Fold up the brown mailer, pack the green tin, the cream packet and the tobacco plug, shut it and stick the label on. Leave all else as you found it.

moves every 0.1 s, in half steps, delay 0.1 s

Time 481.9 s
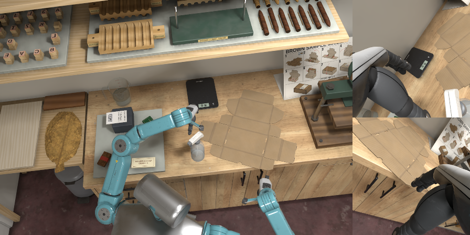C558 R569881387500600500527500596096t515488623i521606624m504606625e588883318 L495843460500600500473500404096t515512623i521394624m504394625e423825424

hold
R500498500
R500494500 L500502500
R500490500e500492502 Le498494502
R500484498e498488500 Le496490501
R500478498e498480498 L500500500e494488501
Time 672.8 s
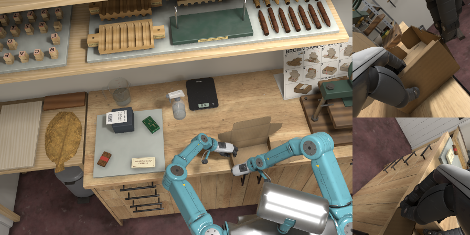C558 R549904421505595530401509489000t514539624i522548625m505547623e611797401 L539908447524597503403524491006t514456622i520435626m503436626e474837390

Rt501503498
hold
Ri501503500
hold
R501500506
R502498500 Lt504494498
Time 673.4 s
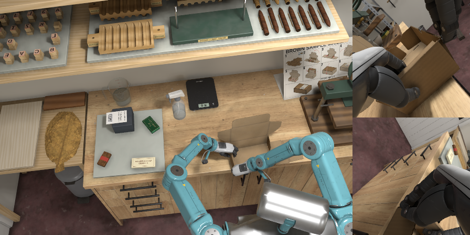C558 R549904421505595530401509489000t514539623i522547625m505547623e611797401 L539908447524597503403524491006t514457622i520435626m503436626e474837390

R503482495i500503500e511484496
R506456493e517464487
R516438503499504504500t500501500i501506501m500503501e534454485
R530432523496508509500t500490501i502515502m500508500e563464493
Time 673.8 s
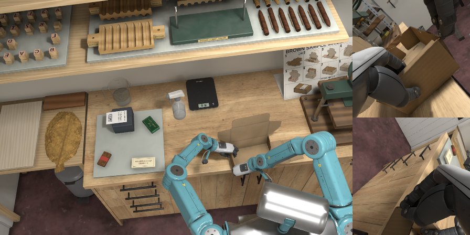C558 R551896421505595531401508491000t514539623i522548625m504550625e614791399 L540908446524597502403524492006t515457622i520435626m504436626e474837390

R549442541490514516500t500479501i502525502m500518501
R562456556487518524500t501477501i501527500m500521501
R563472558484522525500t501485500i499518499m500515500 L500504500
R557482551482520525500i498508499m500511500
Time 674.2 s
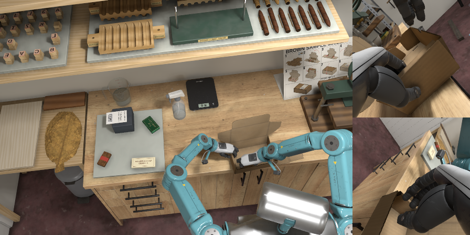C558 R560887429495597524400495501037t514519624i524574627m504569626e637792401 L540908446524597502403524492006t516457622i521435626m504436626e474837390

R544492536479518524500
R530498523475516523500m500504500
R521500517471516520500t500501500
R517500514471516520500i500499500e542542503
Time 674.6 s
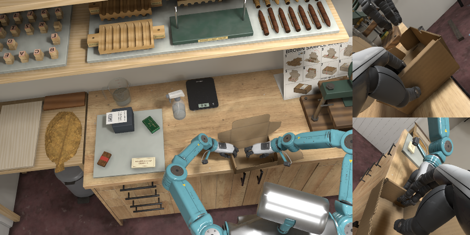C558 R568885435480598509404479516047t514515624i522578626m504576625e651800402 L540908446524597502403524492006t516457622i521435626m504436626e474837390

R519502514473514521500t501501500e545546501
R521504515473514521500e539544500
R519504514471514522500e531542500
R518504512471516522500i499500499e527540500
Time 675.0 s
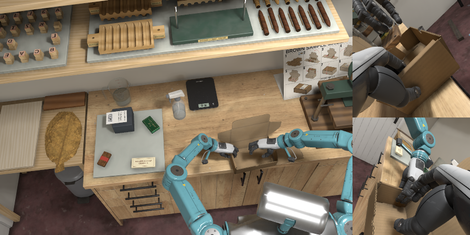C558 R572885438466594492410470531046t515516624i522577626m504577625e659809402 L540908446524597502403524492006t516457622i521435626m504436626e474837390

R518504512473516521500e527538498
R520506512473514521500e525544497
R520506512473514523500e528546494
R520506512471514522500e528550492
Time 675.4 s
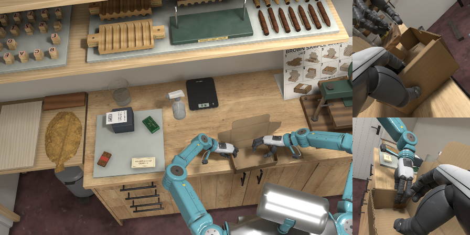C558 R576886440448582477421464550046t515516624i521577625m504577625e664818401 L540908446524597502403524492006t516457622i521435626m504436626e474837390

R520506510471514520500
R520508510473516521500
R518504512473516523500
R518506510471514522500
